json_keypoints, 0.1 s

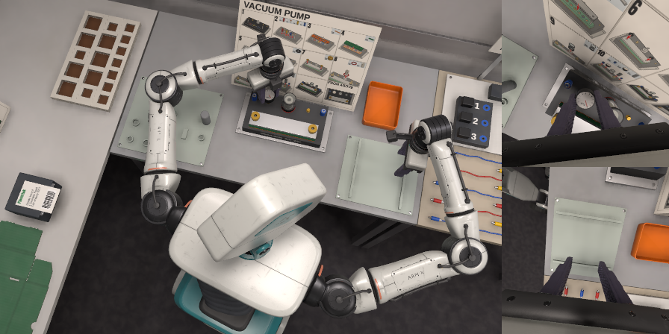R 490 -277 982, 0 0 -100, 98 22 0, 56. L 531 171 937, 0 0 -100, 80 -60 0, 38. Base. Camera -69 -76 2267, 26 14 -96, 45 -89 -1
{"right": {"points": [490.1, -277.1, 1102.2, 452.4, -285.4, 982.3, 526.9, -268.5, 982.1]}, "left": {"points": [531.0, 170.2, 1057.1, 554.3, 153.0, 937.1, 507.9, 188.2, 937.1]}, "base": [0.0, 0.0, 0.000]}

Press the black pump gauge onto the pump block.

{"right": {"points": [489.9, -277.3, 1102.4, 452.3, -285.5, 982.5, 526.7, -268.5, 982.3]}, "left": {"points": [531.0, 170.2, 1049.6, 550.3, 156.0, 929.6, 511.9, 185.2, 929.6]}}
